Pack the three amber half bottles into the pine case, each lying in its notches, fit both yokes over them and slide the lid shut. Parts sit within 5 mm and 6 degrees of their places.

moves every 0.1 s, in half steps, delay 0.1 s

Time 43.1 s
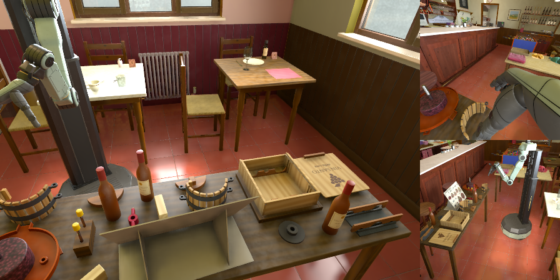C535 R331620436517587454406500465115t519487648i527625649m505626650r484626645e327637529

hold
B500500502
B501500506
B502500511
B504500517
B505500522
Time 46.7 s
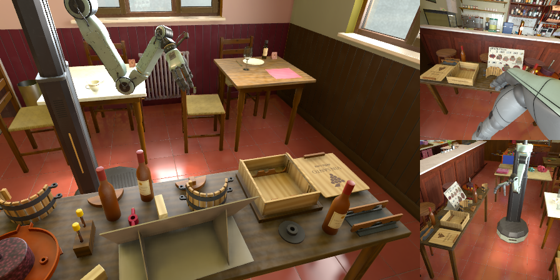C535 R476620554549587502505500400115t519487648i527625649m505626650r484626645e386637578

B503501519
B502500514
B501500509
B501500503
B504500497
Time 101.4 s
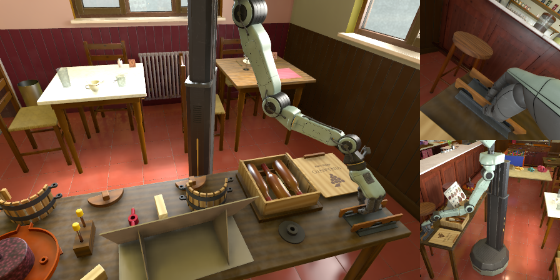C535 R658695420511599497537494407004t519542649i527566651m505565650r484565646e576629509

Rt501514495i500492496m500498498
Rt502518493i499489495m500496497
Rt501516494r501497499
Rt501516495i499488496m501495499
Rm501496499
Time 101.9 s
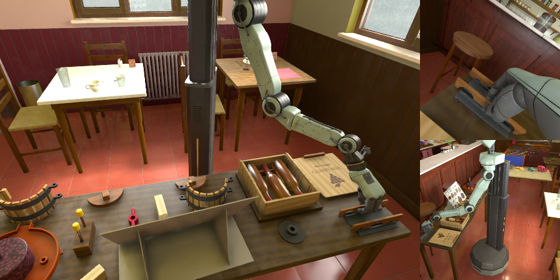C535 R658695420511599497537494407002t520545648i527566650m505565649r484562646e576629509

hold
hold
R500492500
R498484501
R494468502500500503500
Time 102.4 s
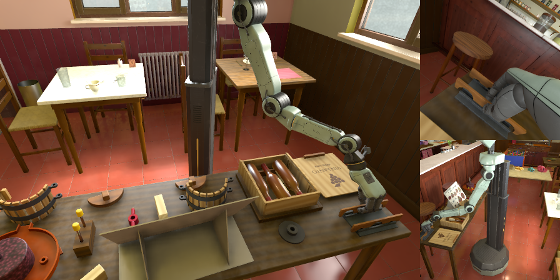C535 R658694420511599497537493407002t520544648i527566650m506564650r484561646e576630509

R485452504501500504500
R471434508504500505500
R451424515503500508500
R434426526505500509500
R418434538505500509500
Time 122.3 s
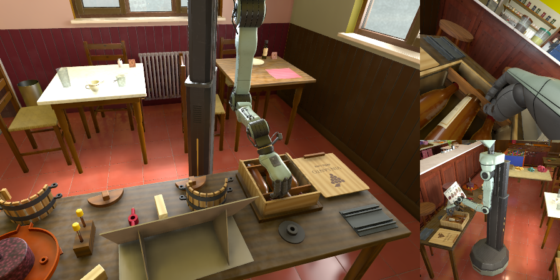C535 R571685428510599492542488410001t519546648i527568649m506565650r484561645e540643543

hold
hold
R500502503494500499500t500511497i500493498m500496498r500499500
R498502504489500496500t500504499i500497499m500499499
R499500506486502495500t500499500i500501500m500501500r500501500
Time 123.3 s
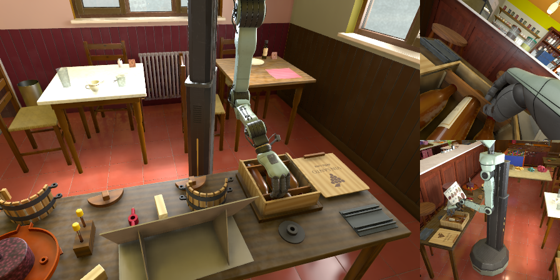C535 R571685429513597478537475410007t519544648i527571650m505568651r483565645e539643552

R506470505i500507500m500510499r500507499
R516462508501498502500t500499500i500502500m500504499r501508500
R540462519502494503500t500498500i500502500m500502500r500507500
R564468534504490505500t500495500i500504500m500503500r500508501
R585478551506486508500t500491500i500508500m500508500r500509501
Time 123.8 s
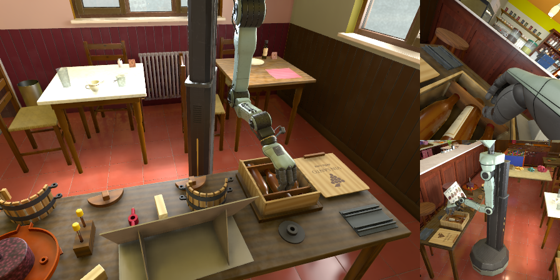C535 R577677433512597479540477411019t519538648i527577650m505576649r484575645e539643553

R599486563508482507500t500489500i500510500m500510500r500511500
R601490571508482507500i500507500
R597492577506484505500i500503500
R590496580506486505500
R584498582504486505500
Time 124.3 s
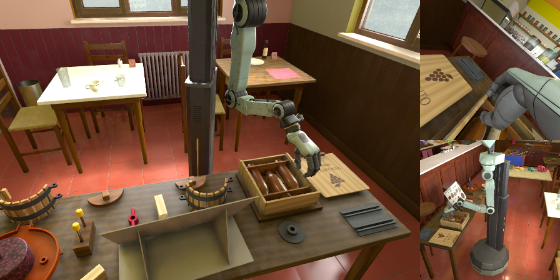C535 R604673452507599486554485417041t519527648i527587650m505586649r484587645e535642553

R580500584504486505500
R576500588505486504500
R571500592504486502500
R567502597501486502500
R561504599501486502500
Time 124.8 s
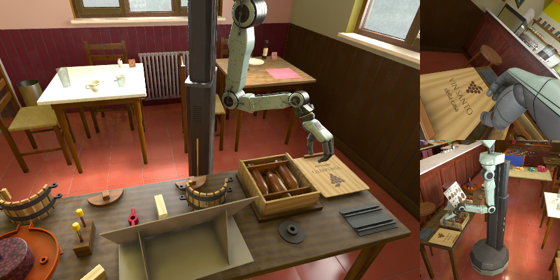C535 R625673477503599489565489424041t519526648i527587650m505586649r484587645e532642551

R557504603503486500500
R555504604502486499500
R549502606499486498500
R543500608499484498500
R537498610500484497500
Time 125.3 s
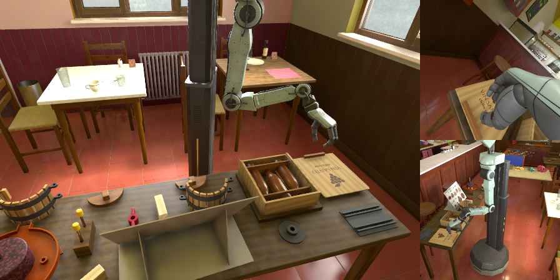C535 R640673506504599487574488434041t519526648i527587650m505586649r484587645e530642547

R534498613499484496500
R532496614499484496500
R528496618499482493500
R526494622499482493500
R523492624499482493500
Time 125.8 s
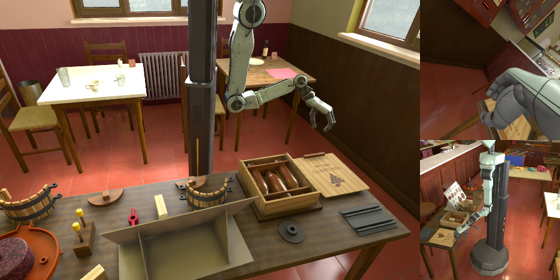C535 R648672538511598485582482446041t519526648i527587650m505586649r484587645e532643543

R519490627498480491500
R518490628498480491500
R518488628500482490500
R515490627499482488500
R517490626499482488500
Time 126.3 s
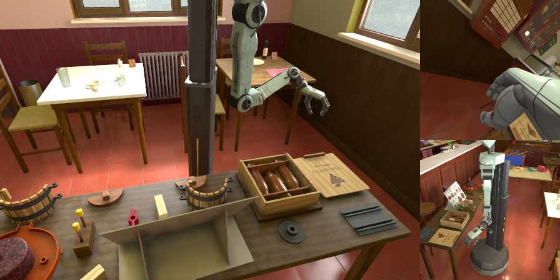C535 R654668573523596485588473461041t519526648i527587650m505586649r484587645e540643545

R518490628500482490500
R518492628500482490500
R517494626499484488500
R517492626497484490500
R517492626498484491500
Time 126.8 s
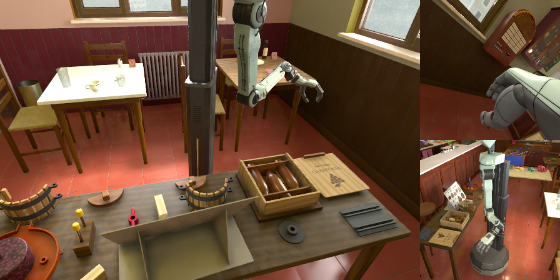C535 R659666608536592487589462476041t519526648i527587650m505586649r484587645e551642556

R517490626498484491500
R514490626495484491500
R510488618495486491500
R508488605497488492500
R506490579499490496500
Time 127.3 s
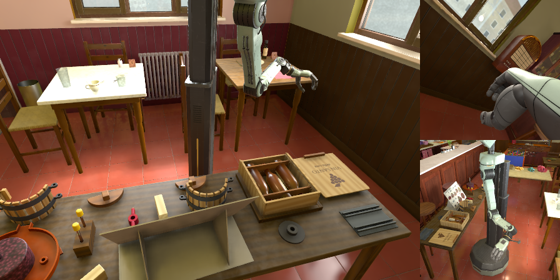C535 R663663643546588488588453490041t519526648i527587650m505586649r484587645e561636575

R504494548500492497500
R503498523
hold
R500498500
hold
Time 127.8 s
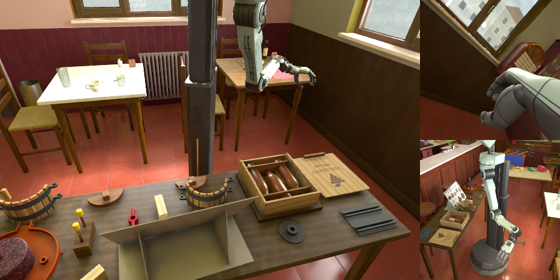C535 R663662653548587489587452494041t519526648i527587650m505586649r484587645e564632583

hold
B499500498
B497500494
R500500500 B494500487
B490500480
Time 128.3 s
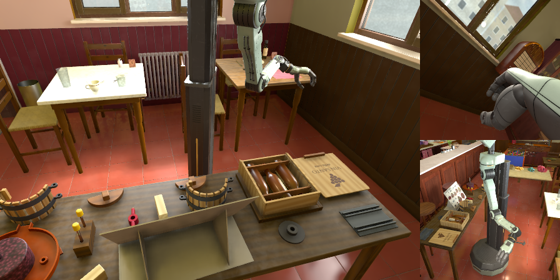C535 R664662651547587489587452493041t519526648i527587650m505586649r484587645e564632583

B487500474
R500498497 B484500469
B481501463
B478501458
B476501454
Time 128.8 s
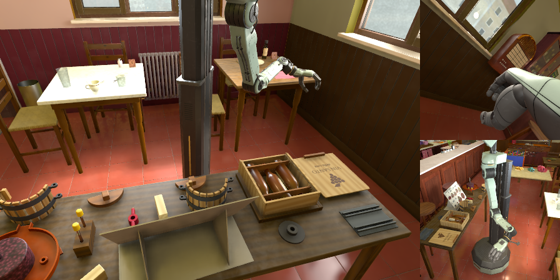C535 R667661634546587483586452483041t519526648i527587650m505586649r484587645e560632579

B474501450
B472501445
B471502442
R500500497 B469502438
B468502438
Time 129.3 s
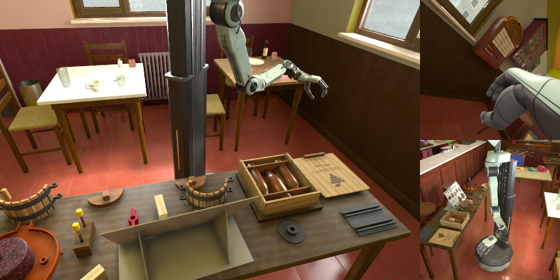C535 R667661605541587474580452465041t519526648i527587650m505586649r484587645e551632574

B466502436
B466502434
B466502433
B466502433
B466502434
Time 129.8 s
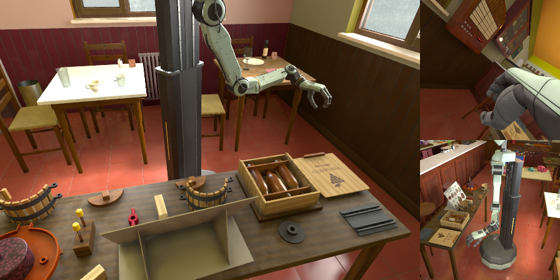C535 R659661571533587465569452446041t519526648i527587650m505586649r484587645e538633571

B466502434
B467502436
B469502439
B470502442
B472502446
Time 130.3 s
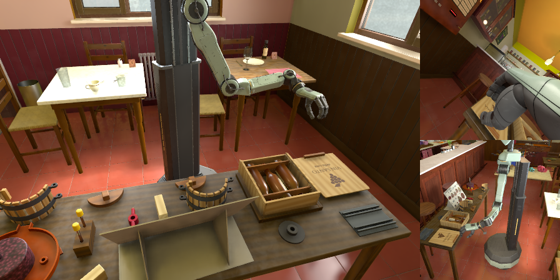C535 R642661541524587457553452430041t519526648i527587650m505586649r484587645e526633571

R502500502 B474502450
B476502454
B478502459
B481501464
B484501471
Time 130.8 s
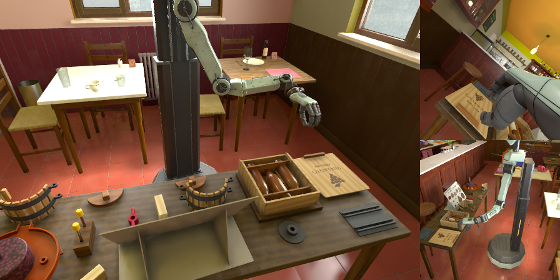C535 R626661522515587454539452422041t519526648i527587650m505586649r484587645e516633573

B487501475
B490501480
R500500500 B493501485
R500500502 B496501492
hold
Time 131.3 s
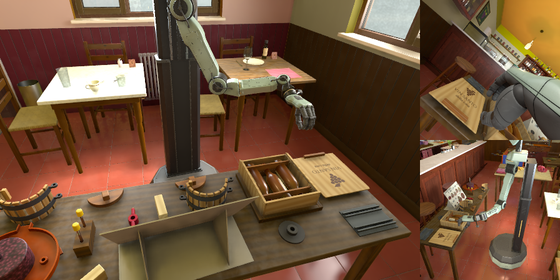C535 R618661516512587453533452419041t519526648i527587650m505586649r484587645e512633575

hold
hold
hold
R500500500
hold
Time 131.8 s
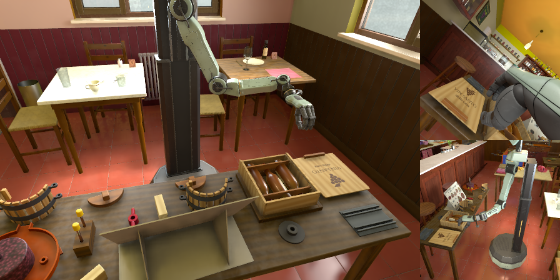C535 R618661516511587453533452419041t519526648i527587650m505586649r484587645e512632575

hold
R500504500 B500500500
R500514500e500516500
R500530500e500534500
R500544500e500542500
R500552500e498542500
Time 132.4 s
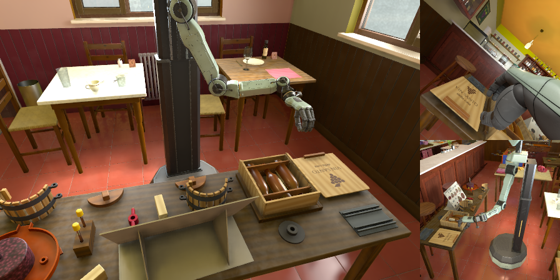C535 R618665516511587453533452419041t519526648i527587650m505586649r484587645e512636575

R500550500e498542500
R500542500e500542500
R500538500e500542500
R500530500e500542500
R500514500e500528500
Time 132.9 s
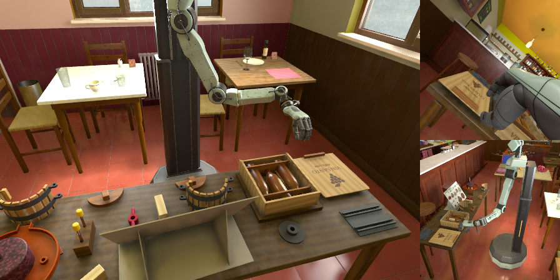C535 R618678516511587453533452419041t519526648i527587650m505586649r484587645e512648575

hold
hold
hold
hold
hold
E513500
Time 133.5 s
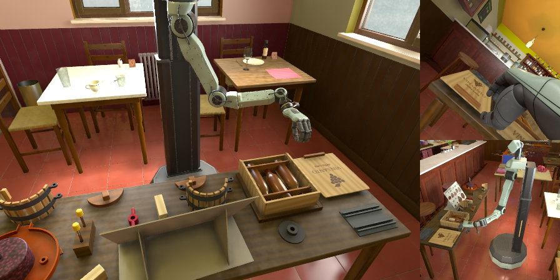C535 R618680516512587453533452419041t519526648i527587650m505586649r484587645e512651575

E540500
E574500
E604500
E622500
E624500
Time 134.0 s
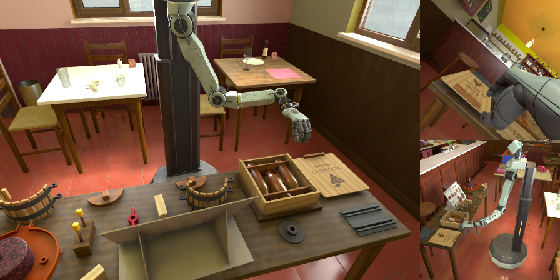C535 R618680516511587453533452419041t519526648i527587650m505586649r484587645e512651575

E611500
E583500
E548500
hold
hold
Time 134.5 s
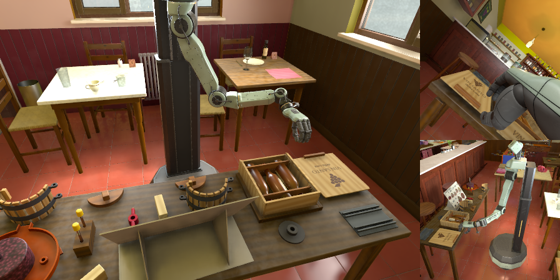C535 R618680516511587453533452419041t519526648i527587650m505586649r484587645e512651575

hold
hold
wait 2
R506500495
R518500489
R537502477
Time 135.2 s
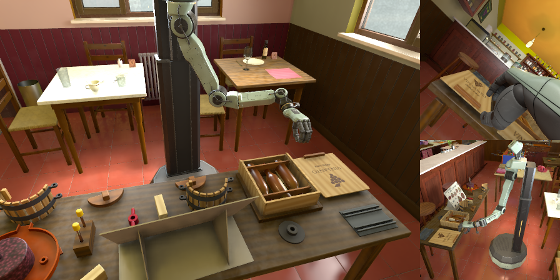C535 R620680515511587453533452419041t519526648i527587650m505586649r484587645e513651575

R551504468500502500500
R557502463
R554500463
R539498474
R523498485
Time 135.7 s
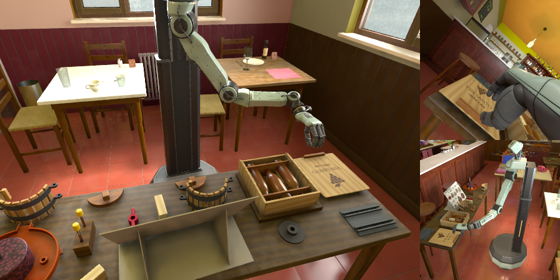C535 R633681506511587452532452419041t519526648i527587650m505586649r484587645e527642570

hold
R501500498
hold
hold
R500506500
R502516501
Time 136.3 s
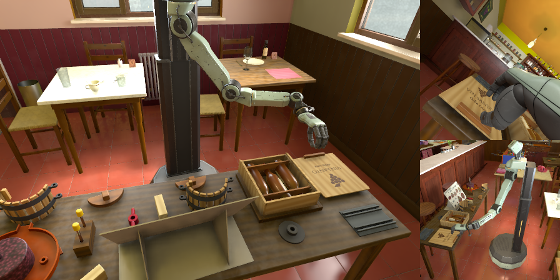C535 R635681505511587452532452419041t519526648i527587650m505586649r484587645e530640569

R502530501
R500542500i500499500m500499500r500499500
R500546500i500501500m500501500r500497500
R500544500501502498500t501507500i500496500m500498500
R499536502t500500501i500499500m500499500r500499500
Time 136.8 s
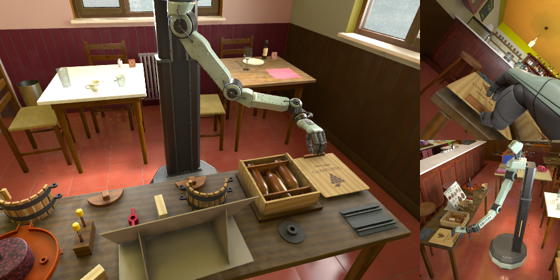C535 R636691505511587452532452418041t519526648i527587650m505586649r484586645e532638569

R499526502t500500501m499500500r500499500
R500516500t501510498i500494499m500496499
R500508500t500501500i500499500m500499500
R500504500t500505499i500498500
Rt499495501i500502501
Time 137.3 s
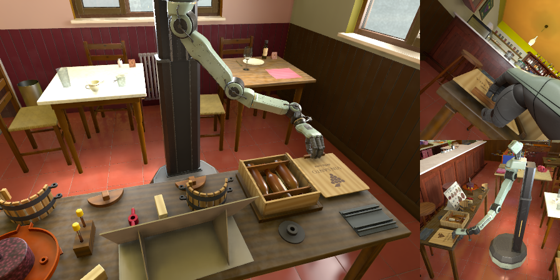C535 R636697505511587453531452418031t520533648i527582649m505583649r484584645e534636569

hold
Rt500499500i500499500m500499500r500499500
Rt500504500i500495500m500496500r500496500
Ri500494500
Rt500504500i500495500m500496500r500496500
Rt500503500i500494500m500496500r500496500
Rt500503500i500494500m500496500r500496500
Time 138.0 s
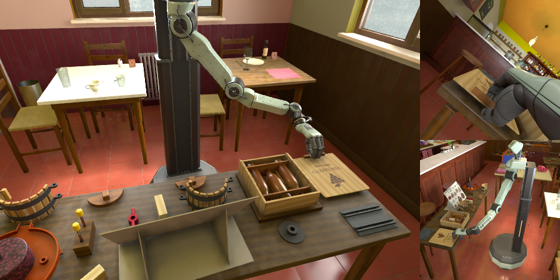C535 R636697505511587453531452418025t520534648i527578650m505580649r484580645e534636569

Rt500503500i500494500m500496500r500496500
Rt500503500i500494499m500496500r500496500
Rt500504500i500499499m500496500r500496500
Rt500499500m500496500r500496500
Rm500496500r500496500
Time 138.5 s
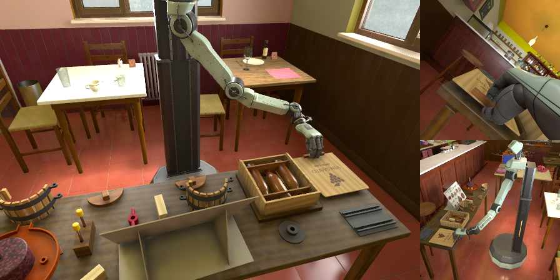C535 R636697505511587453531452418016t520537649i527572650m505574649r484574645e534636569

Ri500501500m500496500r500496500
Rm500496500r500496500
Rm500495500r500495500
Rm500495500r500501500
Rm500494500
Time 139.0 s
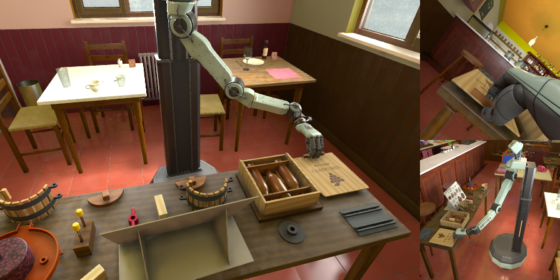C535 R636696505511587453531452418017t520535649i527573650m505569650r483569645e534636569

Rm500494499
Rt500509498i500497499m500497498r500499500
Rt501510498r500499500
Rt501511498i500496499m500497498
Ri500496499m501494497r500499500
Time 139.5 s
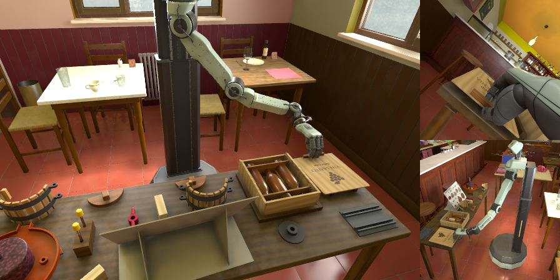C535 R636696505511587453531452418013t520537648i527572649m505568651r484569645e534636569

Rt500509498
Rt500510497i500495499m501493497
Rt500511497i500495499r500498499
R500496500t500513496i500494498m500493497
R499488502
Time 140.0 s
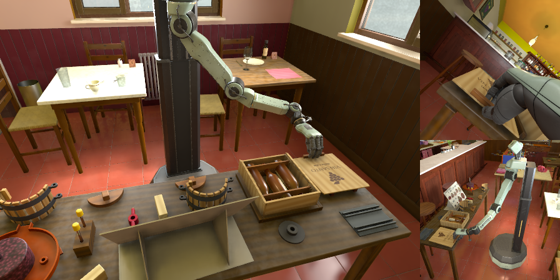C535 R636697505511587453531452418012t520539649i527571649m505568650r484568645e534636569

R494474508497498500500t501515496i500493498m500492497
R486460519494498501500i499491497m501492497
R474450535492498501500t500516495
R464446548490498503500t500517494i499490496m501492496
R450450555490500503500t500518494m501491496
